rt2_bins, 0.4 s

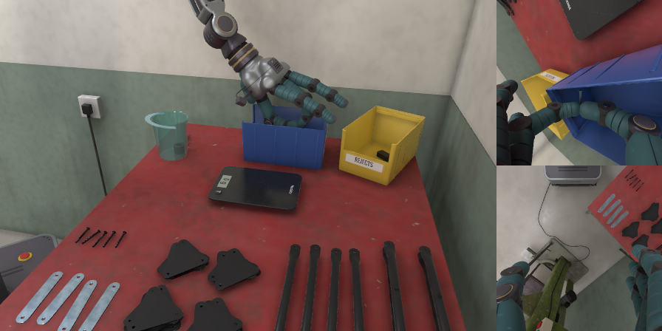R 751 60 417, 0 0 -100, 0 100 0, 202, tips 0 -119 232, 37 116 235, 0 116 235, -37 116 235. L 419 938 106, 53 45 -72, -75 -14 -64, 0, tips 0 14 207, 37 -131 229, 0 -8 210, -37 -132 229. Camera 1216 255 564, -74 46 -49, 53 85 1

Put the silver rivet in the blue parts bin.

0 128 128 128 128 128 128 0 128 128 128 128 128 128 128 128 128 128 128 128 128 128 94 128 128 128 255 128 128 128 128 128 128 128 128 128 128 128 128
